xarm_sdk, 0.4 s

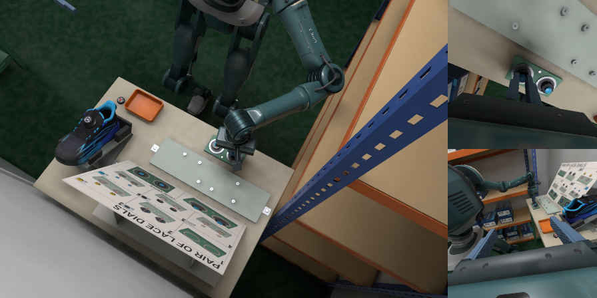R 325 -237 247, 6 97 -22, 100 -6 2, 110. L 459 344 42, 1 0 -100, 26 -97 0, 14. Base. Camera 778 473 1015, -30 -16 -94, -50 87 1
right.set_servo_cartesian([324.6, -236.7, 246.9, 174.8, -77.3, 91.6])
right.set_gripper_position(850)
left.set_servo_cartesian([459.0, 343.6, 41.5, 179.9, -0.4, 15.1])
left.set_gripper_position(105)
base.move(0.0, 0.0, 0.0)

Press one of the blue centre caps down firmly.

right.set_servo_cartesian([324.6, -236.7, 246.8, 174.9, -77.3, 91.5])
left.set_servo_cartesian([459.0, 343.6, 39.3, 179.8, -0.4, 15.1])
left.set_gripper_position(54)
base.move(0.0, 0.2, 0.0)
